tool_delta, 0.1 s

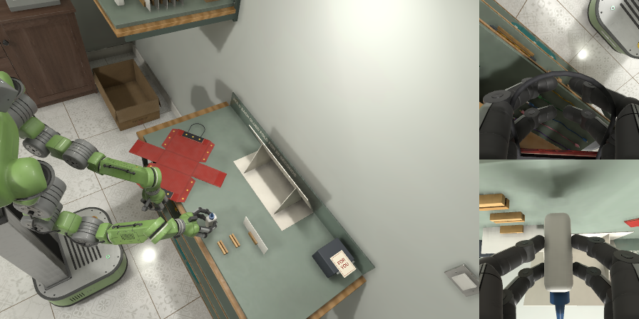R 60 1203 528, 74 52 42, -48 -1 88, 25, tips 18 -21 146, 18 19 145, -18 21 146, -18 -20 146. L -181 1322 644, 2 100 3, -95 1 31, 12, tips 18 18 144, 18 -10 143, -18 -10 140, -18 13 141. Base. Camera 2108, 12 81 57, 99 -15 0

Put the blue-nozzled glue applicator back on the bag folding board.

R500500500500500500486t500511496i500484494m500482493r500518493 L500500501500500500488t500499501i500503499m500506498r500491497 B500500500
